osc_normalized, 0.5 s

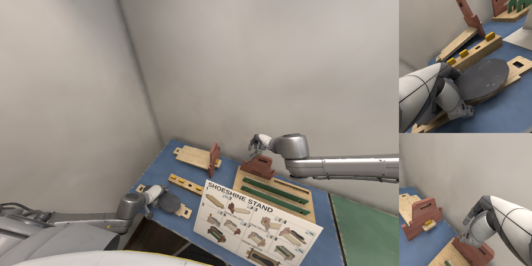R 581 -153 268, 1 23 -97, 99 15 4, 12, tips 15 31 134, 16 70 135, 7 47 81, -11 43 71. L 344 271 17, -2 -10 -100, -98 22 0, 52, tips 13 -17 134, 25 -85 135, 7 -85 135, -11 -86 131. Base. Camera 134 17 804, 69 14 -71, 20 -98 0

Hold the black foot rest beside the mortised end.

[0.162, 0.649, -0.212, 0.126, 0.049, -0.496, 0.77, 0.000, 0.000, 0.000, 0.000, 0.000, 0.000, 0.000, 0.000, 0.000, 0.000, 0.000, 0.000, 0.001, 0.005, 0.115, 0.000, 0.000, 0.000, 0.27, 0.000, 0.000, 0.000, 0.000, 0.000, 0.000, 0.000, 0.000, 0.000, 0.000, 0.000, 0.000, 0.000, 0.000, 0.000]
